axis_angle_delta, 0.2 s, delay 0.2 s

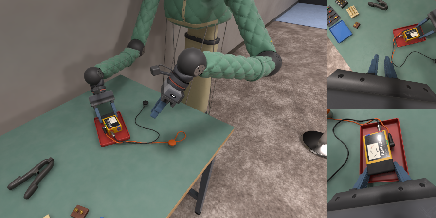R 886 186 21, 17 59 -79, 96 -29 0, 65. L 866 493 219, 48 -31 -82, -72 -67 -17, 18. Camera 1228 880 662, -56 -54 -63, -69 72 0

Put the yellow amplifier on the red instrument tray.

right position: 0.0 0.0 0.0; rotation: -0.83 0.56 0.03 0.1; gripper: 7.8
left position: 0.0 0.0 0.1
